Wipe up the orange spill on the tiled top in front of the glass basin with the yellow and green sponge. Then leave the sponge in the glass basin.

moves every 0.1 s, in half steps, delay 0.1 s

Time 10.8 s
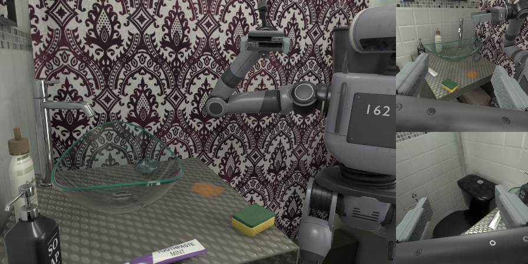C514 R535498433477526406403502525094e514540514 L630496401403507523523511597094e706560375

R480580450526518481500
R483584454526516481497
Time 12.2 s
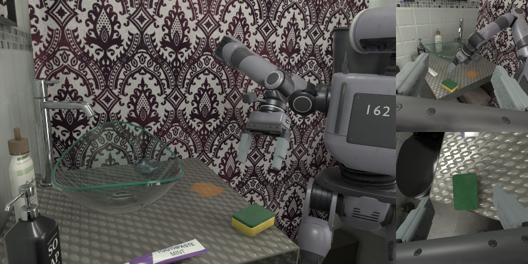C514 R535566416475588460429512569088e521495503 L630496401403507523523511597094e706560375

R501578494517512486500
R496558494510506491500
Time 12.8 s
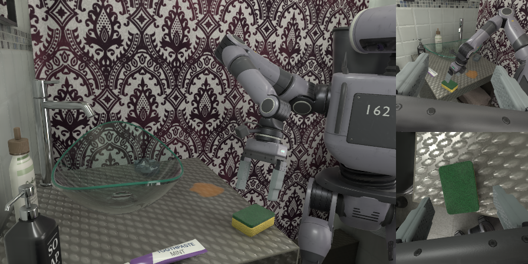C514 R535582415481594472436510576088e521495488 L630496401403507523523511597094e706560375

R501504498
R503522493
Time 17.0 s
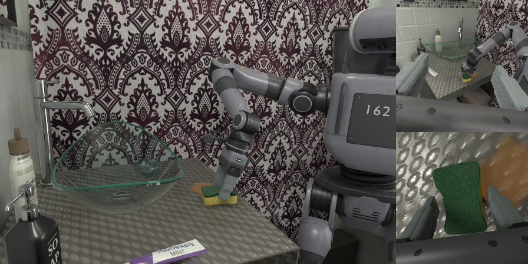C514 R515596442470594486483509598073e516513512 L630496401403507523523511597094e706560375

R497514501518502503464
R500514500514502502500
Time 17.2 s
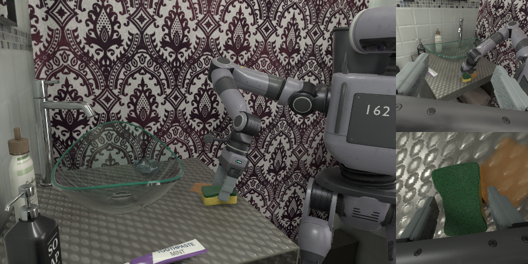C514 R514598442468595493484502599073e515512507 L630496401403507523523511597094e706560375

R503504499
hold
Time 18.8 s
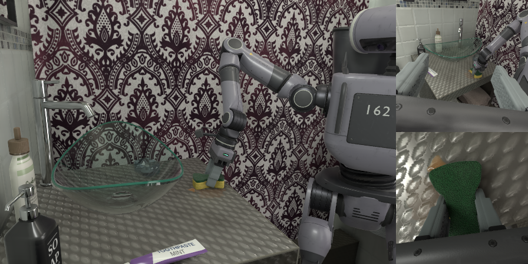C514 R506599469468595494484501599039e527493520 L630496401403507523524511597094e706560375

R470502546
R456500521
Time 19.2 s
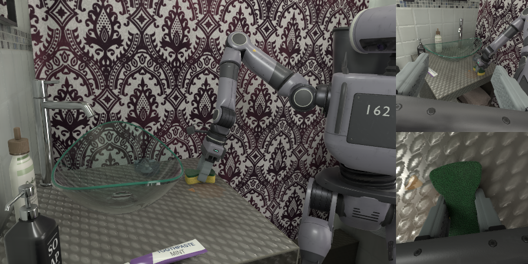C514 R498599474468595495484500599039e529491520 L630496401403507523523511597094e706560375

R486502451
R504500439
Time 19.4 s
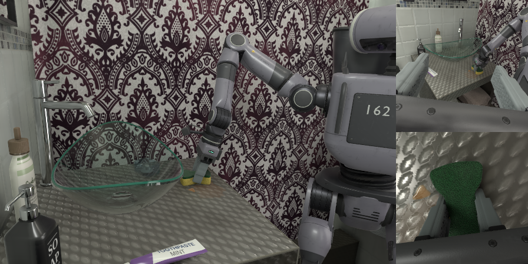C514 R497600469468595495484500599039e526493518 L630496401403507523523511597094e706560375

R517500435
R521502435
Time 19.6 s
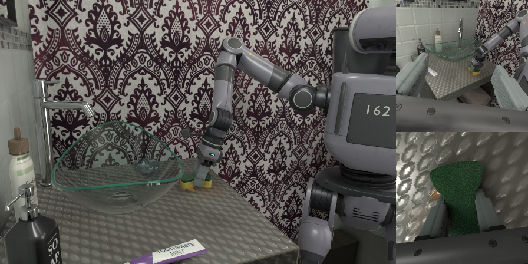C514 R498599462468595495484500599038e523498517 L630496401403507523523511597094e706560375

R519502436e471548481
R519502434e471554477
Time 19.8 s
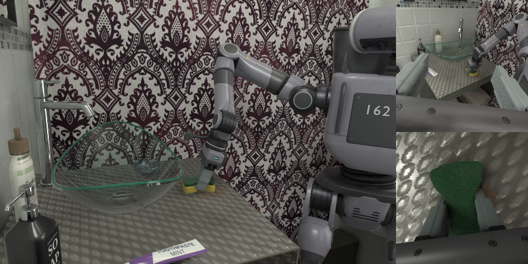C514 R501599455468595495484500599038e520503515 L630496401403507523523511597094e706560375

R522502433e471556470
R519500436e478538460
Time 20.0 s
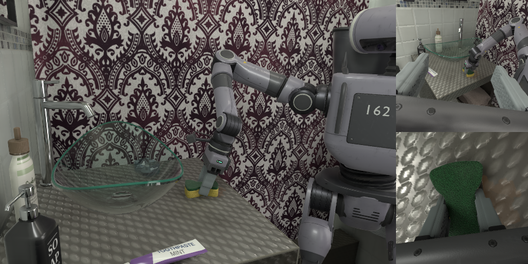C514 R503600448468595495484499599038e517509512 L630496401403507523523511597094e706560375

R515492444e487508453
R515482450e495486455
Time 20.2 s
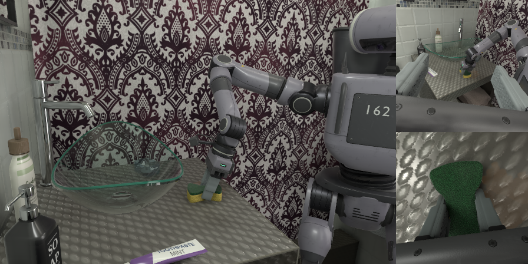C514 R505599442468595496484499599038e515510506 L630496401403507523523511597094e706560375

R510458465
R506432481
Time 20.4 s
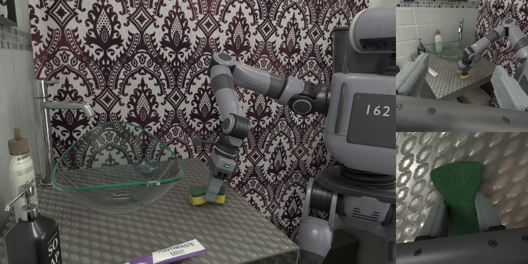C514 R506595438468595496484499599038e516508503 L630496401403507523523511597094e706560375

R504426491498500499500
R502442496
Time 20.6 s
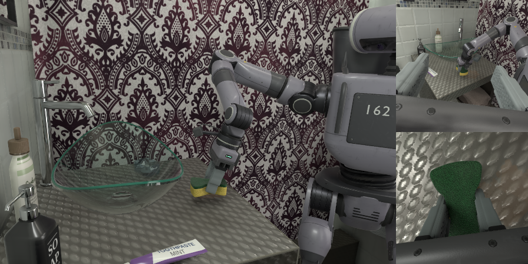C514 R506588437468595495484500599038e516506504 L630496401403507523523511597094e706560375

R501466498
hold
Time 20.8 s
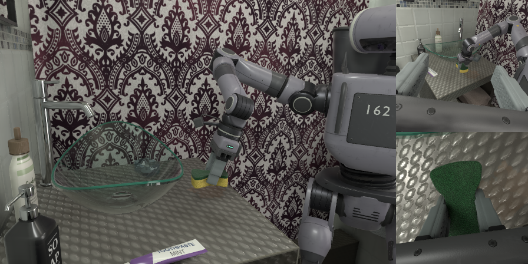C514 R507583437468595495484500599038e517505506 L630496401403507523523511597094e706560375

R500498500
hold
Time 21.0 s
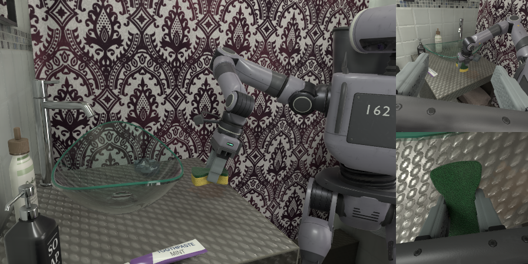C514 R507582437468595495484500599038e517504507 L630496401403507523523511597094e706560375

hold
R497482501
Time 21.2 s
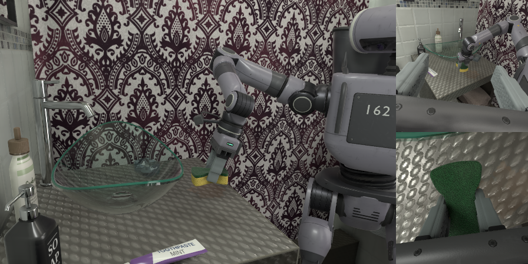C514 R507582437468595495484500599038e517504507 L630496401403507523523511597094e706560375

R494454499
R485430500500496500500
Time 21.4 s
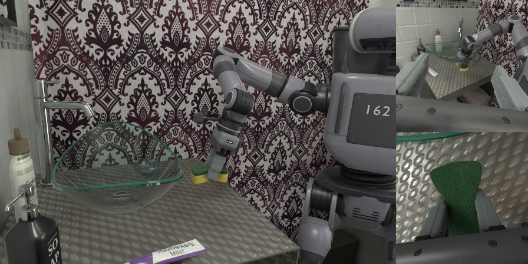C514 R506577437468595495484500599038e518503508 L630496401403507523523511597094e706560375

R473414502501492503500
R453416504501492503500
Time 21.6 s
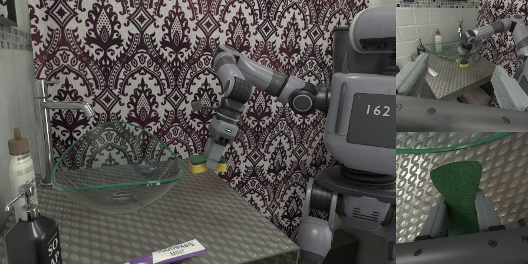C514 R503568437467594494481500598038e519502511 L630496401403507523523511597094e706560375

R430428505499492502500
R412452508499490502500
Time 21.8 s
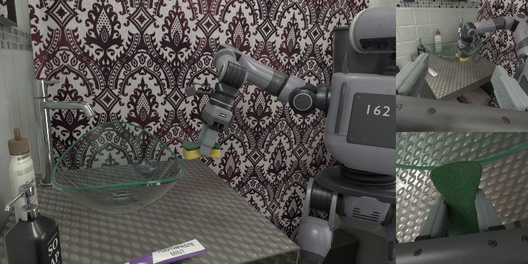C514 R496560437467594492478500598038e520501513 L630496401403507523523511597094e706560375

R402476510501490503500
R398496509501490503500
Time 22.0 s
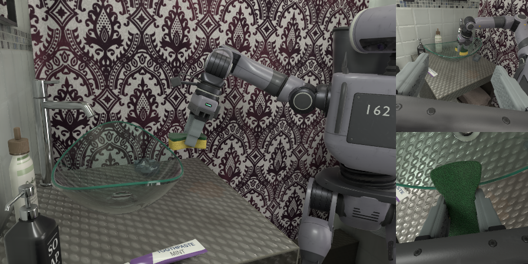C514 R488557438467594491475500597038e520502514 L630496401403507523523511597094e706560375

R397508508498490504500
R400524505498490504500
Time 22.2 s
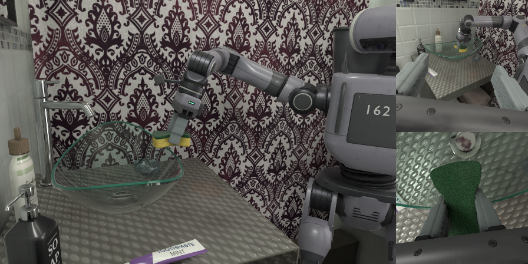C514 R474557439467594489471501596038e519504512 L630496401403507523523511597094e706560375

R406542501500490504500
R420562494500490504500
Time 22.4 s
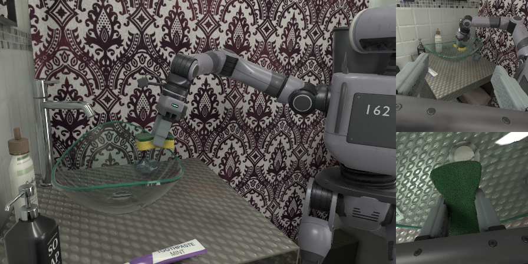C514 R463561439466593488467500594038e517506508 L630496401403507523523511597094e706560375

R435578490500490504500
R445588487500492504500
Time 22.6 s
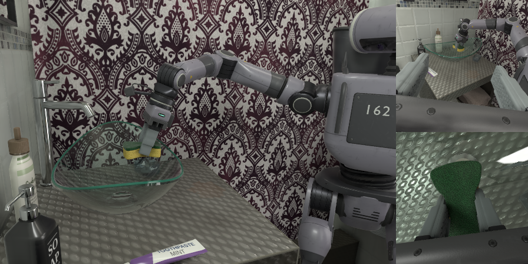C514 R456570438466593487464500593038e516508504 L630496401403507523523511597094e706560375

R457592484498492504500
R468584484
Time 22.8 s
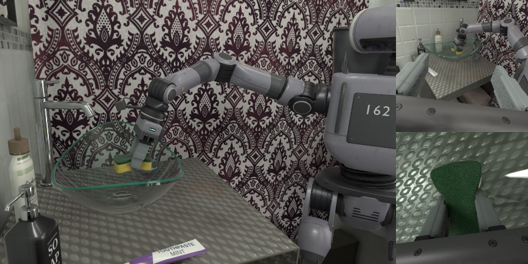C514 R451579436465593486461500592038e514511498 L630496401403507523523511597094e706560375

R475570487
R482552490
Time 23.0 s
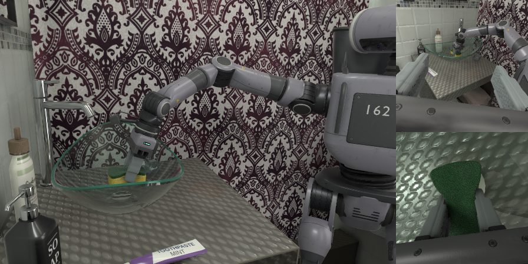C514 R448587435465592485461500592038e513513493 L630496401403507523523511597094e706560375

R487538495
R493522495
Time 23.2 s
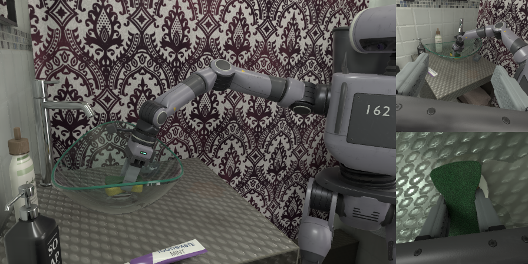C514 R446592434465592485461500592038e513516491 L630496401403507523523511597094e706560375

hold
hold
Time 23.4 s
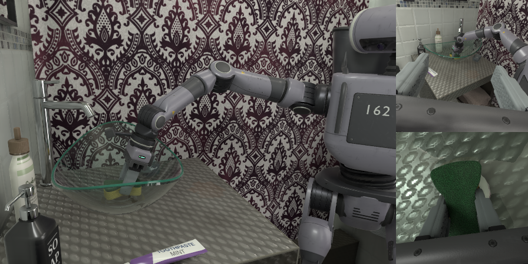C514 R446593434465592485461500592038e513516490 L630496401403507523523511597094e706560375

R500500500500500500540
hold
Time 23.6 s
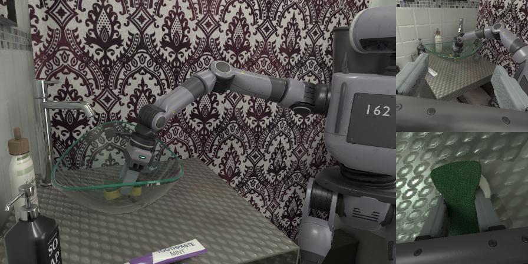C514 R446593434465592485461500592038e513516490 L630496401403507523523511597094e706560375

hold
hold
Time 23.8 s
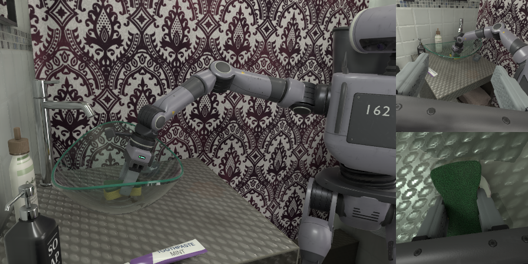C514 R446593434465592485461500592074e513516490 L630496401403507523523511597094e706560375

hold
hold
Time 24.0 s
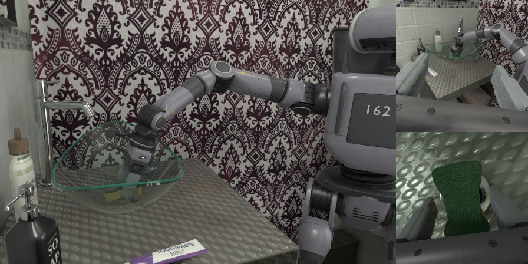C514 R446593434465592485461500592078e513516490 L630496401403507523523511597094e706560375

hold
R507484503
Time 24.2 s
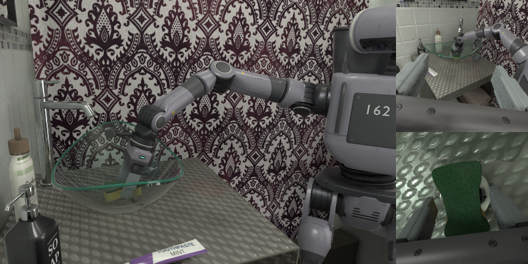C514 R446593434465592485461500592078e513516490 L630496401403507523523511597094e706560375

R515462506
R524438510e506478546
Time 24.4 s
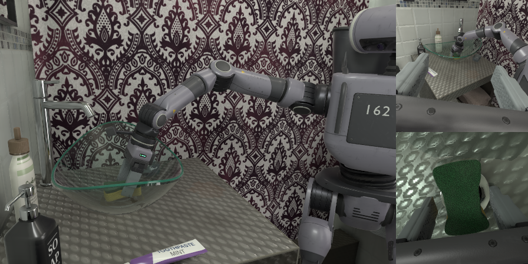C514 R448589434465592485461500592078e513514493 L630496401403507523523511597094e706560375

R531422513
R539416516
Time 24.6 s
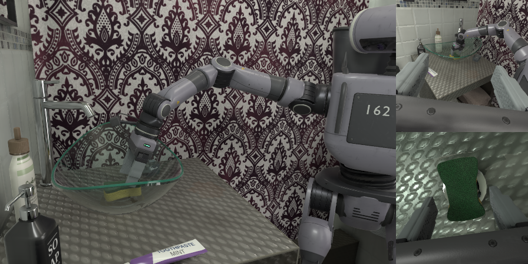C514 R451580436465592485461500592078e514511499 L630496401403507523524511597094e706560375

R546416520
R552420522
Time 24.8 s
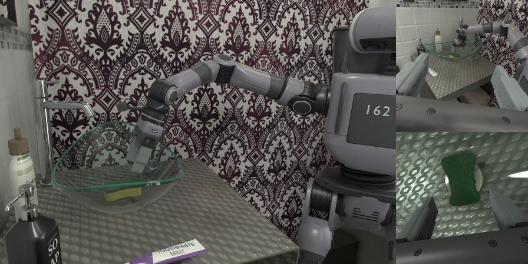C514 R455573437464592484460500592078e515510502 L630496401403507523524511597094e706560375

R555424524
R558430523e510510548
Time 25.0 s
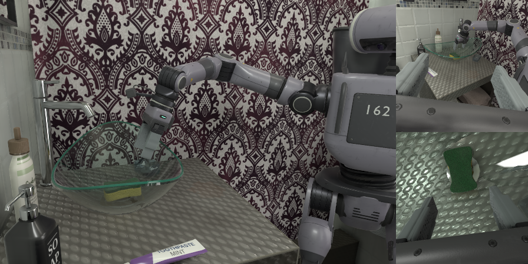C514 R462562441464592484460500592078e517509512 L630496401403507523524511597094e706560375

R560434523
R548450520
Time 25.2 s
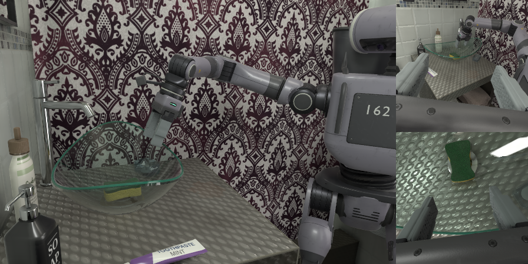C514 R467556443464592484460500592078e517510515 L630496401403507523524511597094e706560375

R535464515501502498500
R522480509
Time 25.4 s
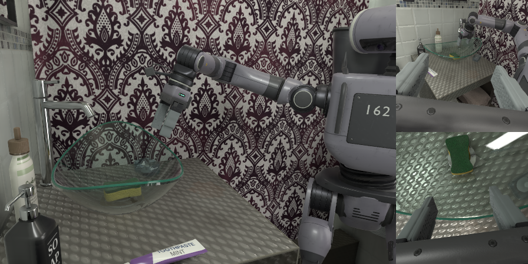C514 R472550445464592485461500592078e518512519 L630496401403507523524511597094e706560375

R508492506501500498500
R501500503
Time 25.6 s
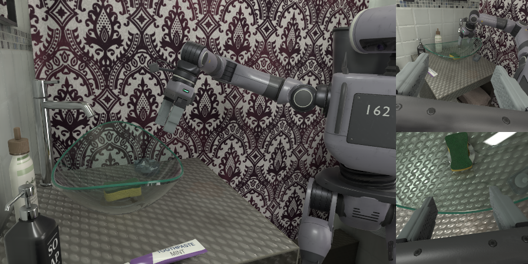C514 R473549446464592485461500592078e519512520 L630496401403507523524511597094e706560375

hold
hold
